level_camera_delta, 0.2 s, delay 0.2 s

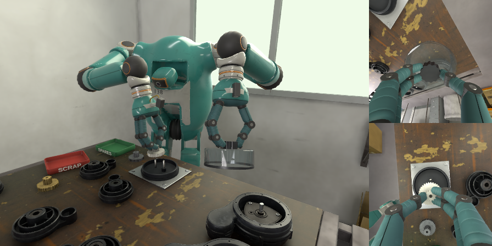R -87 238 607, 25 95 -19, -62 0 -78, 7, tips 0 -14 145, 12 10 145, -12 9 146. L 109 179 482, -3 94 -35, 98 9 15, 29, tips 0 24 145, 12 -23 146, -12 -22 146. Base. Camera 325, 0 27 96, 100 -1 0

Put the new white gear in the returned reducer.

R500503501499500500493t500509497i500493497m500492497 L500500500500500500485t500474489i500522492m500519494 B500500500
